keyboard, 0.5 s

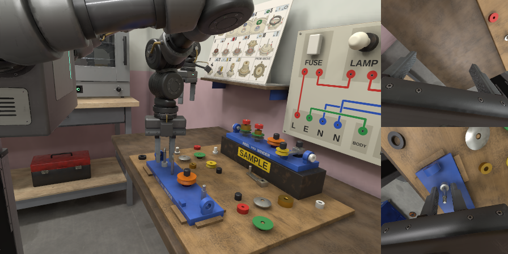R -62 261 627, 0 100 0, 98 0 20, 26. L -10 141 992, 0 100 0, -40 0 -92, 110. Camera 316, 1 26 97, 100 -5 0

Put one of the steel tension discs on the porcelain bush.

R> d16 r65 w25 e9 z25
